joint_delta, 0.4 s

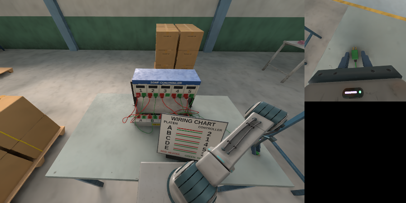R joints 56 64 -3 75 138 -54 -53, 275 -575 16, -53 -26 -81, -43 90 0, 37. Torso joints 602. Base. Camera 5 151 767, 71 1 -70, 1 -100 0

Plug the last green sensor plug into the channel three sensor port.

R500500500500500500500463 B500500500
